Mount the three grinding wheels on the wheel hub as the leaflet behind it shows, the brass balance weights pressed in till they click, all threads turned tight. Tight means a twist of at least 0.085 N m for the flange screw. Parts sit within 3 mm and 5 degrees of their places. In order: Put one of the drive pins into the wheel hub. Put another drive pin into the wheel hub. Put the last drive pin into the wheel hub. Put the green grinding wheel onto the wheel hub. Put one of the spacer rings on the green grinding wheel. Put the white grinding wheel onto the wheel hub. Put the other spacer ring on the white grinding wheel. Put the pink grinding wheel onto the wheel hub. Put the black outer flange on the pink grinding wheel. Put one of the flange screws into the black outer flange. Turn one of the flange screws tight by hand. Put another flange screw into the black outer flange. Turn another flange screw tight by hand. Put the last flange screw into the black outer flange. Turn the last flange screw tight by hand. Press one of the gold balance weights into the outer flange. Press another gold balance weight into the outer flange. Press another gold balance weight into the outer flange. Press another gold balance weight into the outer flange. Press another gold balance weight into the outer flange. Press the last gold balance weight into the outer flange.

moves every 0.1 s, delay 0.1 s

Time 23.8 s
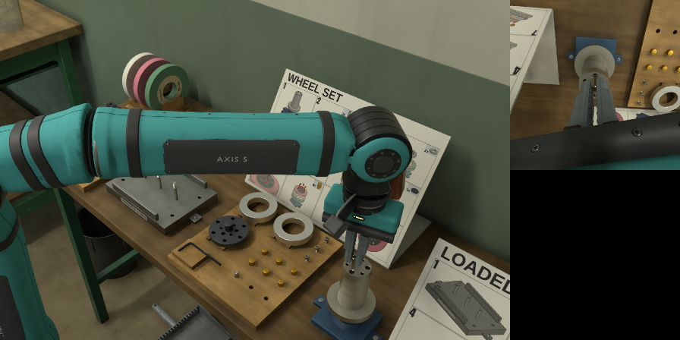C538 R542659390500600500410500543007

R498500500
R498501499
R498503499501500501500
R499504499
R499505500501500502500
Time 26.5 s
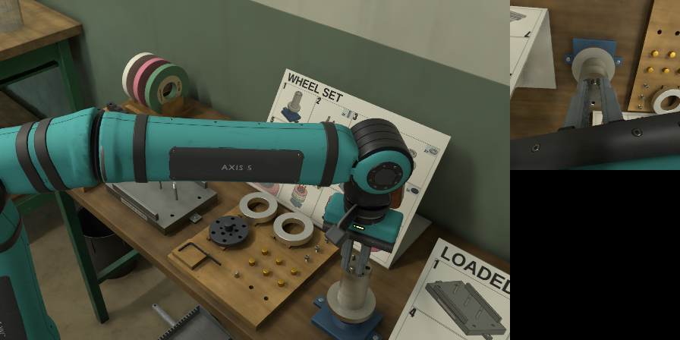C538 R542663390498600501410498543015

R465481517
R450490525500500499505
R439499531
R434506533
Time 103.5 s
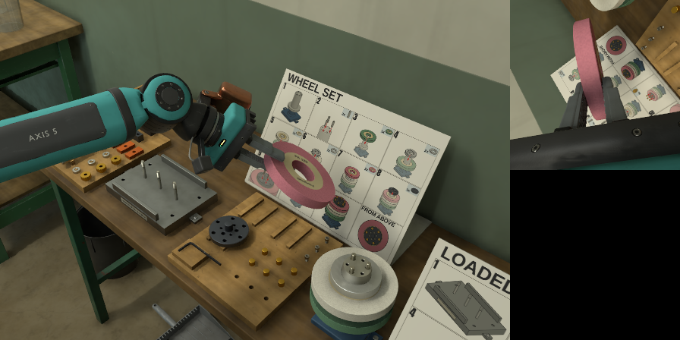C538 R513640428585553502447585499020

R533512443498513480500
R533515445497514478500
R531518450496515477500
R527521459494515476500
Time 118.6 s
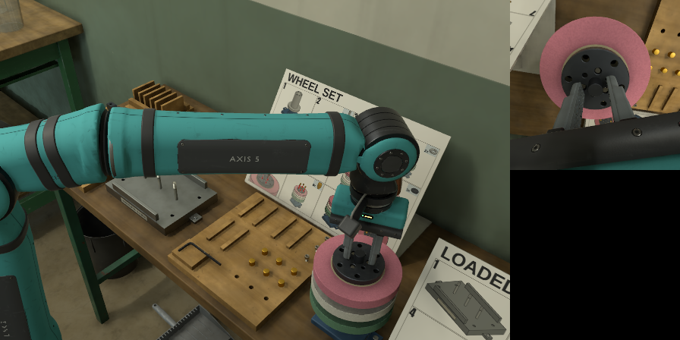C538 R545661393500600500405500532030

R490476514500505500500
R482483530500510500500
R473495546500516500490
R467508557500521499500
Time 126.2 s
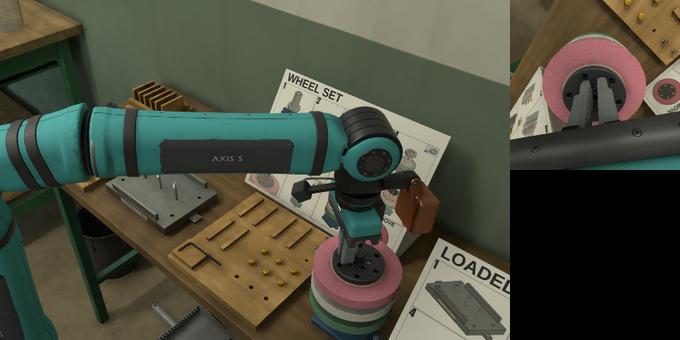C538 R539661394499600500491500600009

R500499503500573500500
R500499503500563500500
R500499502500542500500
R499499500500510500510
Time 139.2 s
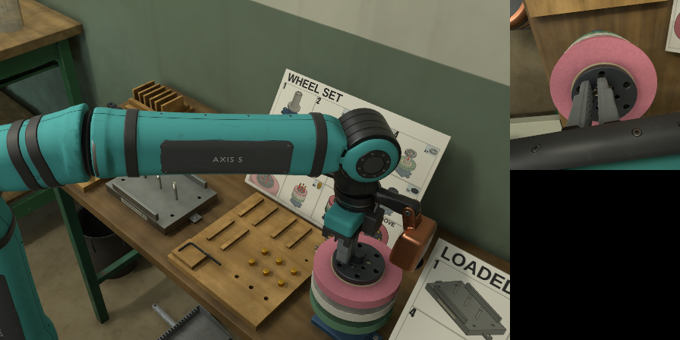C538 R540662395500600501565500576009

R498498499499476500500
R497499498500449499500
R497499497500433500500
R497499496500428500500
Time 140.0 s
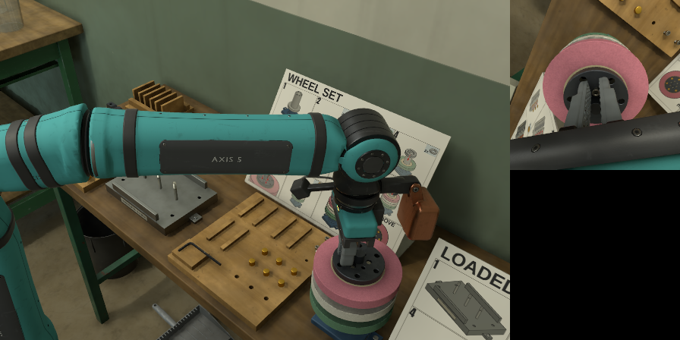C538 R539662394500600500484500599013

R499499500500505500500
R498498501500537499500
R498498503500559500500
R499498503500569499497
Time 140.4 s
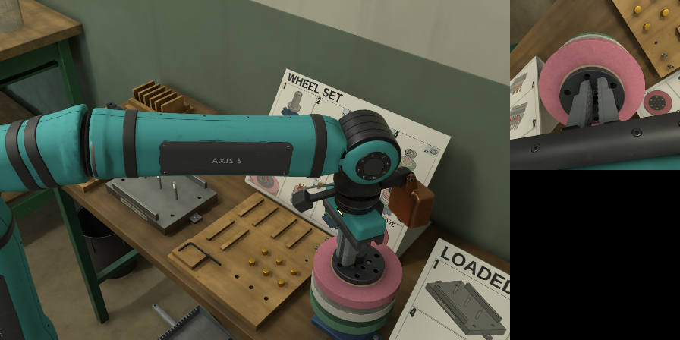C538 R539662393500600500470500595009

R500498503500572500500
R500498503500573500500
R501498503500567500500
R500498502500547500500
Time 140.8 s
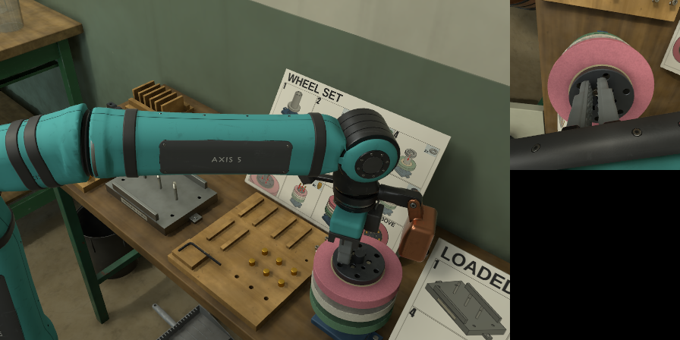C538 R539662395500600500546500589009

R499498500500518500504
R498498499500482500500
R497498497500453500500
R497499497500436500500
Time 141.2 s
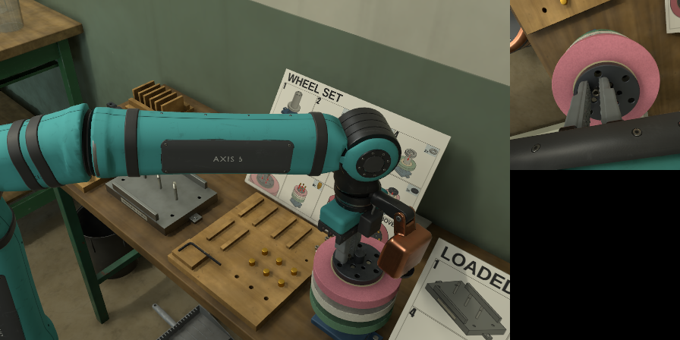C538 R540662395500600501573500569013

R498499496500429499500
R498499496500427499500
R499498495500427499500
R499498496500441500500
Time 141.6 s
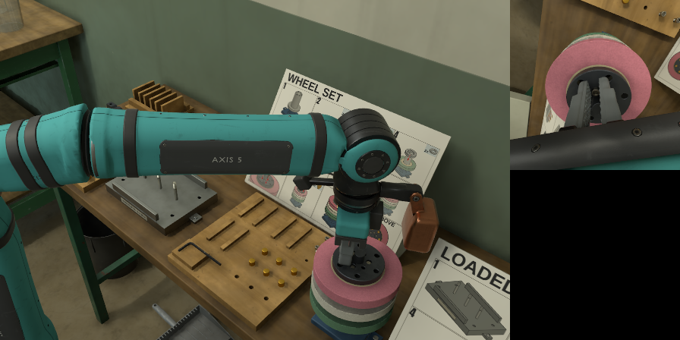C538 R539662394500600500508500600013

R499499497500462500500
hold
hold
hold
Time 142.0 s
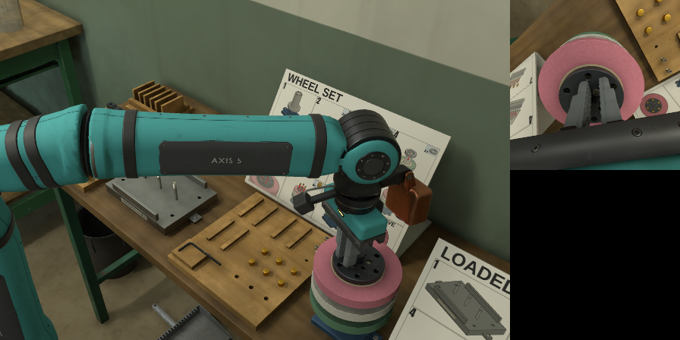C538 R539662393500600500457500590013

hold
R499498501500523500495
R498498502500546500500
R498498503500565500500
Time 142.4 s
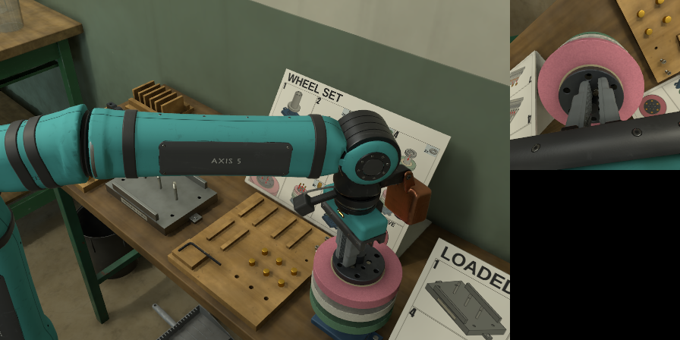C538 R539662393500600500459500591009

R499498503500571500500
R500498503500573500500
R501498503500573500500
R501498502499563500500
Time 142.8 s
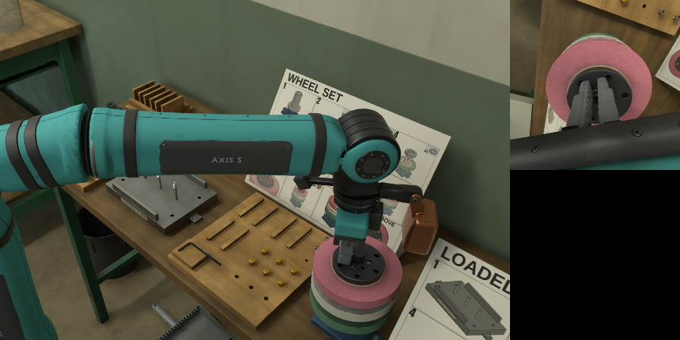C538 R539662394499600500531500595009

R500498501499542500500
R499498500499510499504
R498498499500475499500
R497498498500449499500
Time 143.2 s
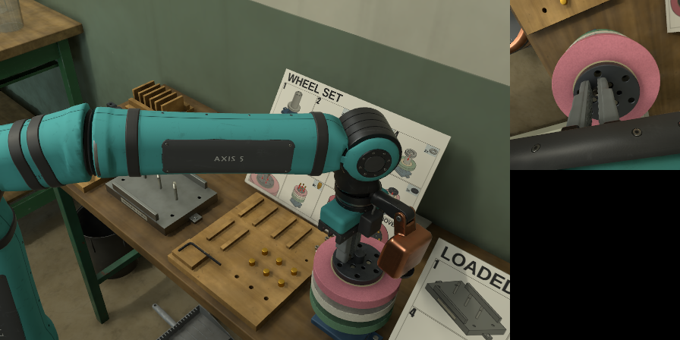C538 R540662395500600500576500565013

R497499497500434500500
R497499496500428500500
R498499495500427500500
R499499495500428500500
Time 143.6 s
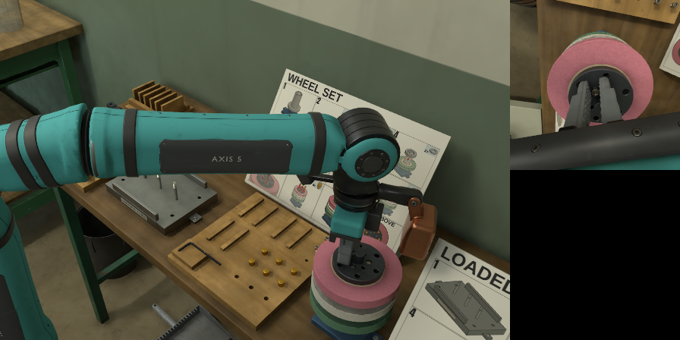C538 R539662394500600500524500597013

R499498496500445500500
R499498498500468500495
R499498500500505500500
R498499501500537500500
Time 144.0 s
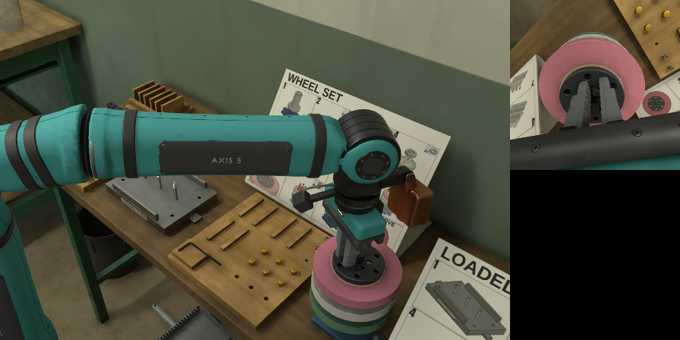C538 R539662393500600500459500591009

R498499503500559500500
R499499503500569500497
R500499503500572499505
R500499503500573499500
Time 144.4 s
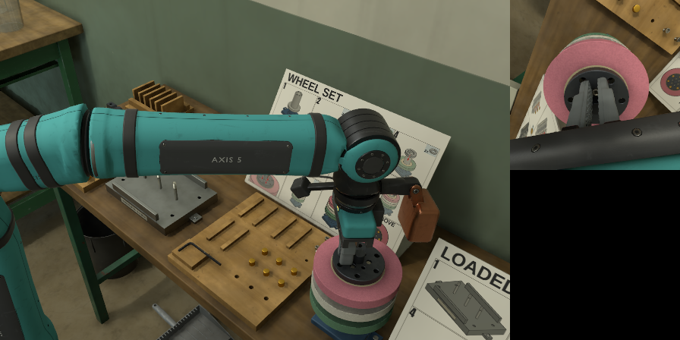C538 R539662394500600500507500600009

R501499503500567499500
R500499502500547500500
R499499500500518500510
R498499499500482500504
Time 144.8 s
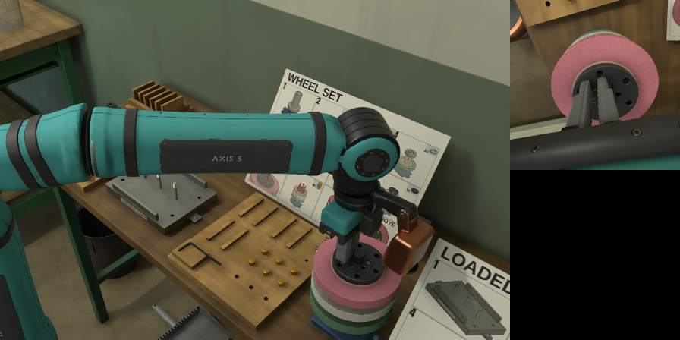C538 R540662395500600500572500569009

R497498497500453500500
R497498497500436500500
R497498496500429500500
R498499496500427500500
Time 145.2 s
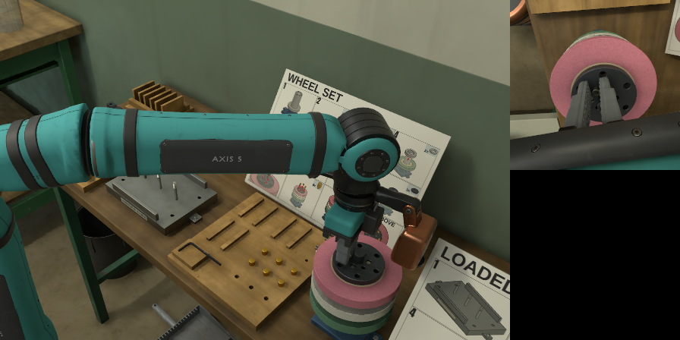C538 R539662395500600500546500589013

R499499495500427500500
R499499496500440500500
R499498497501463500495
R499498499501497500500
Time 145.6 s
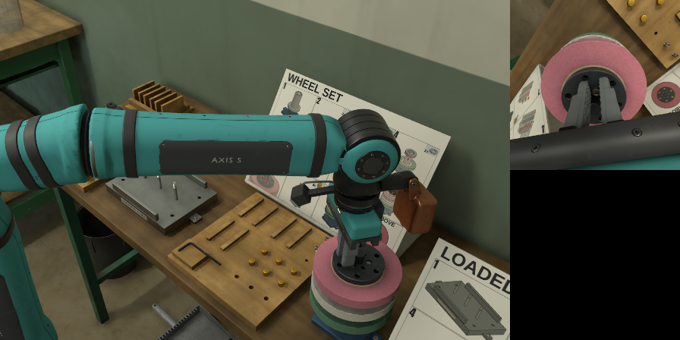C538 R539662393500600500470500595013

R498498501500531500500
R498498502500556500500
R499498503500568500497
R499498503500572499505
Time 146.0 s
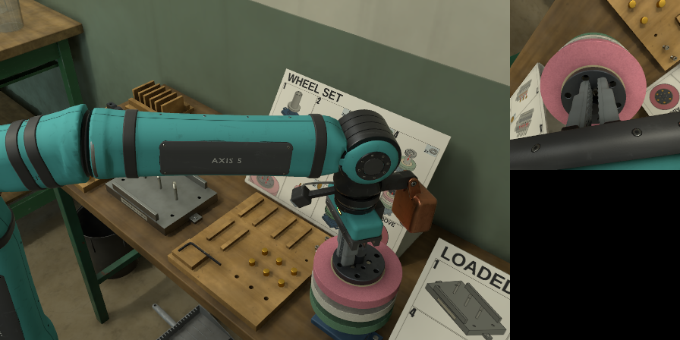C538 R539662394499600500484500599009

R500498503499573500500
R501498503499569500500
R500498502500551500500
R500498501500525500510
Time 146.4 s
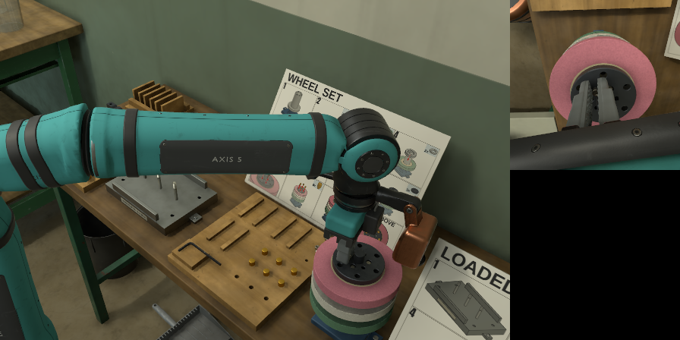C538 R540662395500600500559500581009

R498498499500489500504
R498499498500458500500
R497499497500438500500
R497499496500429499500
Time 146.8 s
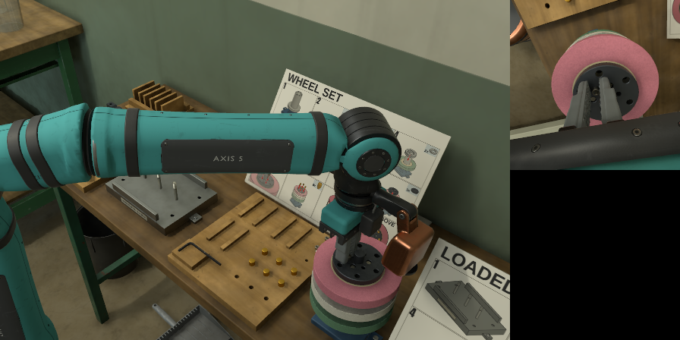C538 R540662395500600500570500571013

R497499495500427499500
R498499495500427499500
R499498496500437500500
R500498497500458500500
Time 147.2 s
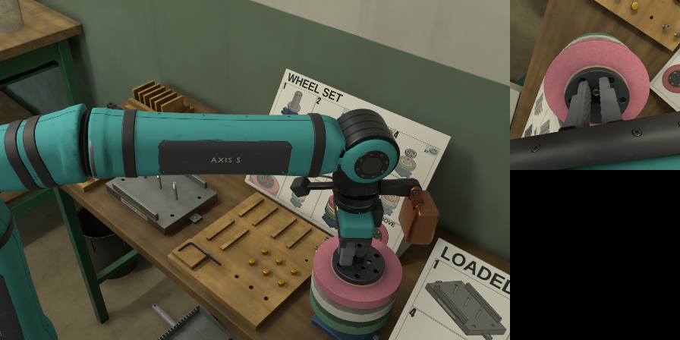C538 R539662394500600500491500600013

R499498499500489500495
R498499501500525500500
R498499502500552500500
R498499503500567500500
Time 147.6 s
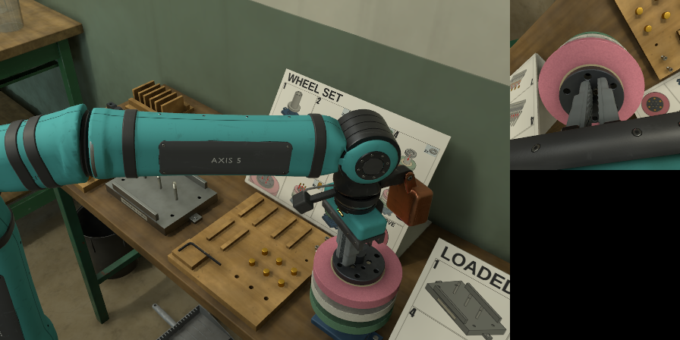C538 R539662393500600500465500594009

R499499503500572500497
R500499503500573500506
R500499503500571500500
R500499502500555500500
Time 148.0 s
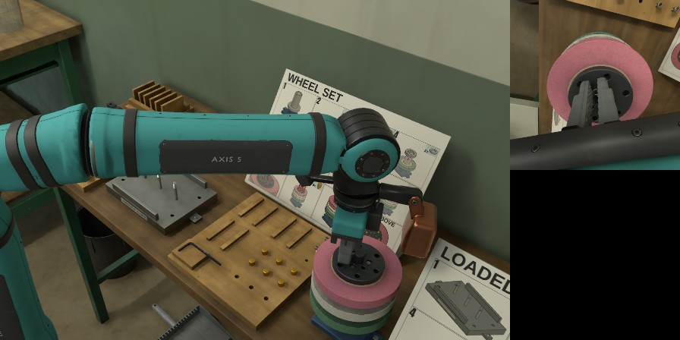C538 R539662394500600500539500592009

R500499501500531500510
R499499499500495500504
R498498498500463500500
R497498497500441500500
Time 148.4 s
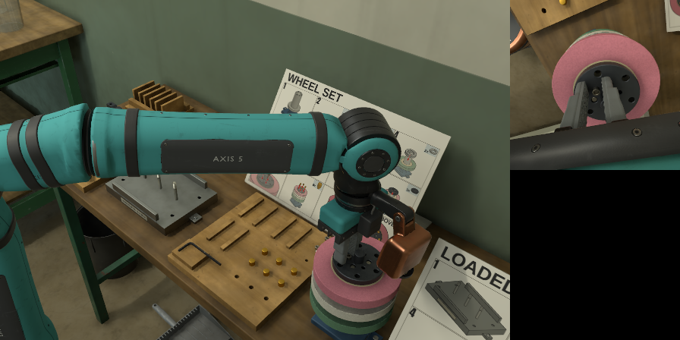C538 R540662395500600500575500566018

R497498496500431500500
R497499496500428499500
R498499496500427499500
R499499496500433499500
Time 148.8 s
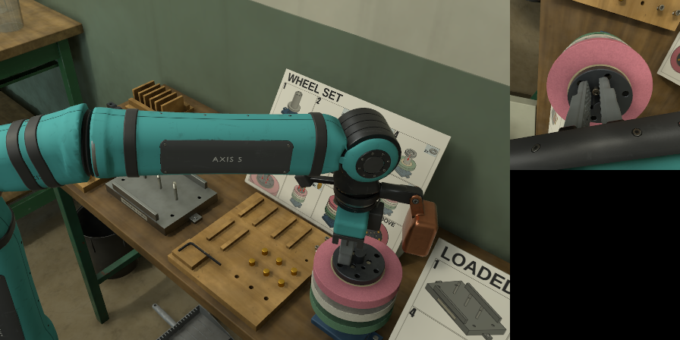C538 R539662394500600500516500599013

R499498497500453500500
R499498498500482500495
R498498500500519500500
R498499502500547500500
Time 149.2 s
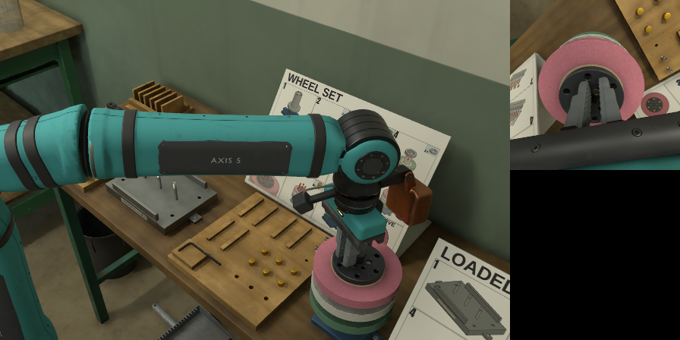C538 R539662393500600500458500591009

R498499503500565500500
R499499503500571500497
R500499503500573500500
R501499503500573500500
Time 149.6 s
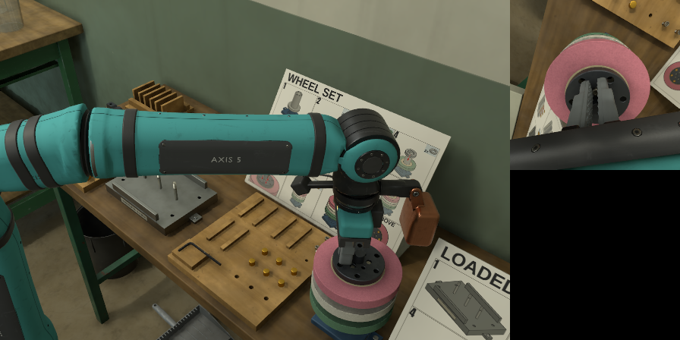C538 R539662394500600500515500599009

R501499502500559500500
R500498501500537500500
hold
hold
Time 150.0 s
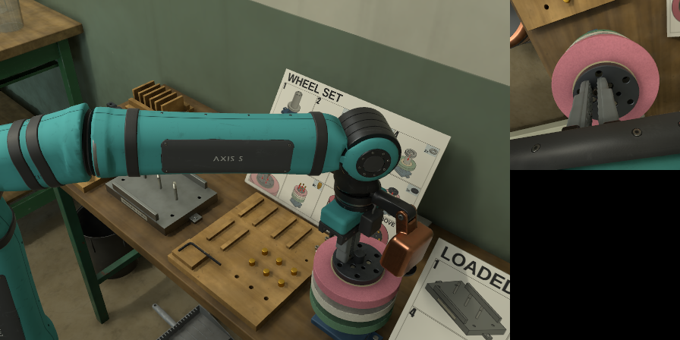C538 R540662395500600500575500567009

hold
hold
R498498499500478500504
R497498498500455500500
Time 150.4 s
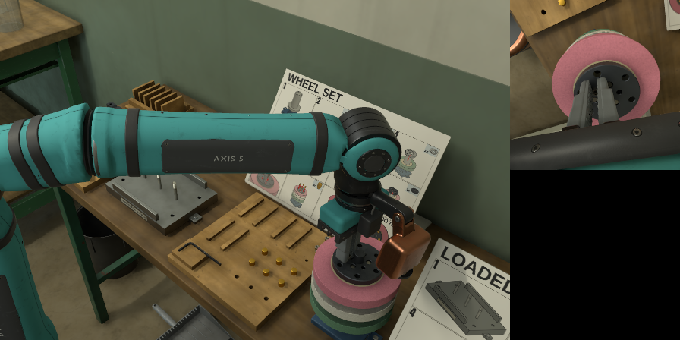C538 R540662395500600500577500563009

R497499497500436499500
R497499496500429499500
R498499495500427499500
R499498495500427500500
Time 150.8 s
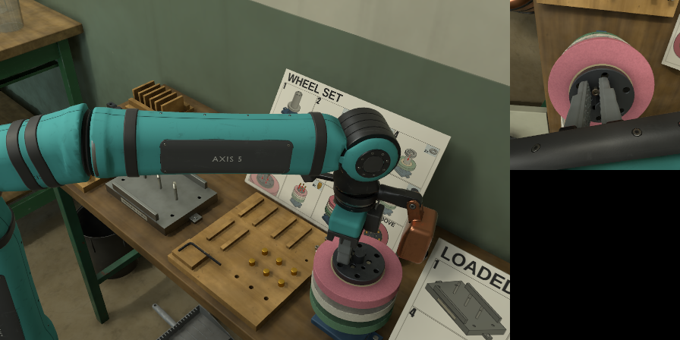C538 R539662394500600500532500595013

R499499496500437500500
R499499497500458500500
R499499499500489500495
R498498501500525500500
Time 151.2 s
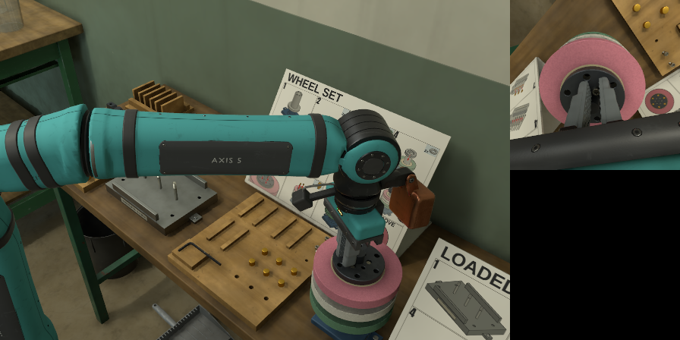C538 R539662393500600500461500592013

R498498502500551500500
R499498503500567500500
R499498503500572500500
R500498503500573499500
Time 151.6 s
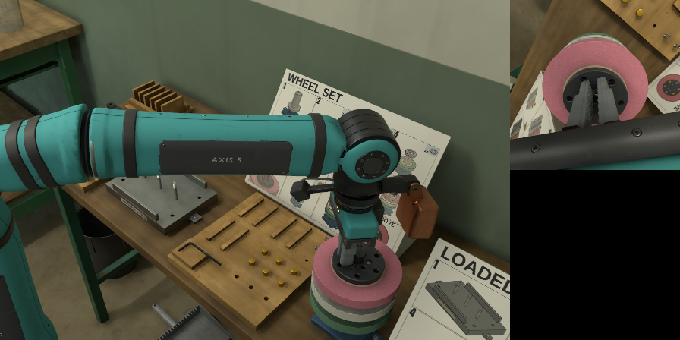C538 R539662394500600500499500600009

R501498503500572499500
R501498502500555499500
R500498501500532500504
R499498499500495500500
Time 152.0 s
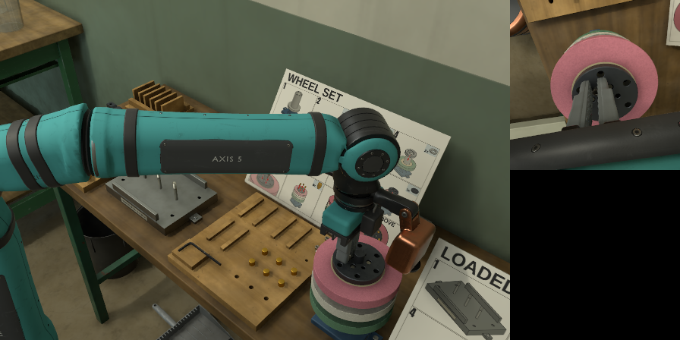C538 R540662395500600500569500572009

R497498498500463500500
R497499497500441500500
R497499496500431500500
R498499496500428500500
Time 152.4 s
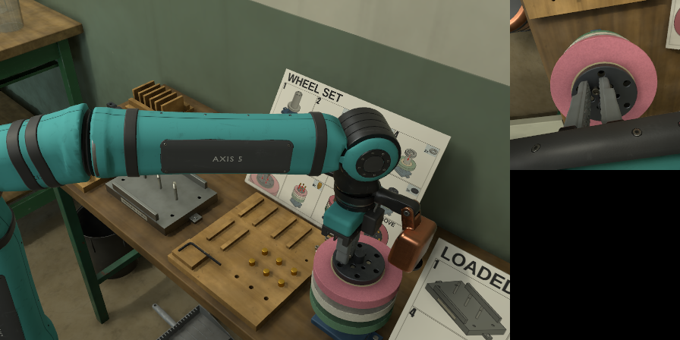C538 R540662395500600500553500585013

R498499495500427500500
R499499496500433499500
R499498497500453499500
R499498499500482500495
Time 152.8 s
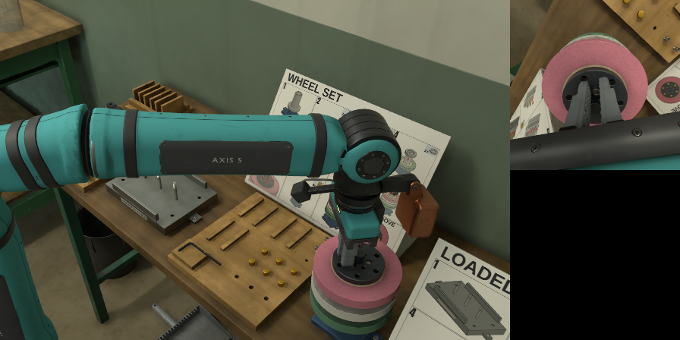C538 R539662393500600500477500597013

R498498500500518500500
R498499502500547500500
R498499503500564500500
R499499503500571500497
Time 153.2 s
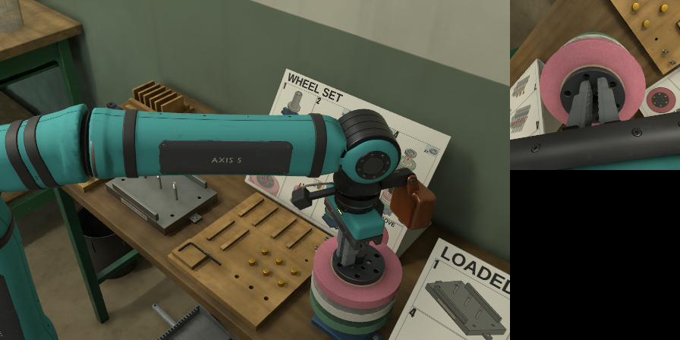C538 R539662394500600500476500597009

R500499503500573500500
R501499503500573500500
R501499502500559500500
R500499501500537500505
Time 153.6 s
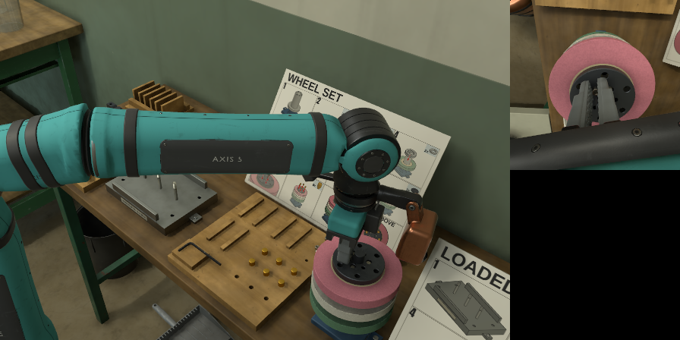C538 R539662395500600500553500585009

R499499500500503499504
R498499498500469499500
R497498497500445500500
R497498496500432500500
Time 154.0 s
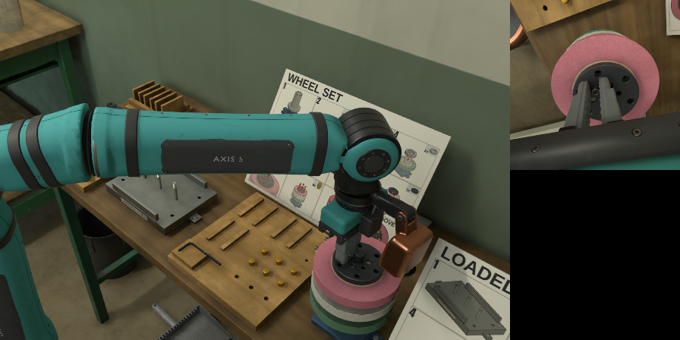C538 R540662395500600500569500572013

R497498496500428500500
R498499496500427499500
R498499496500430499500
R499499497500449500500
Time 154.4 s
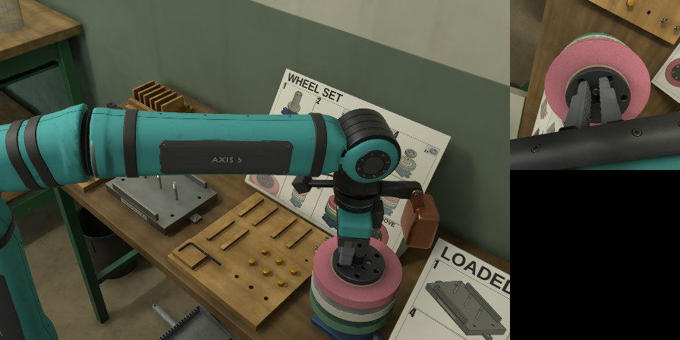C538 R539662394500600500500500600013

R499498498500475500495
R499498500500512500500
R498498502500542500500
R499498503500562500500
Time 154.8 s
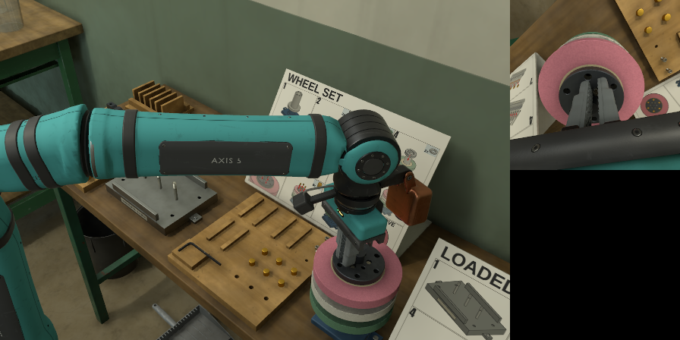C538 R539662393500600500461500592009

R499498503500570500497
R500498503500573499500
R501498503500573499500
R501498502500563499500
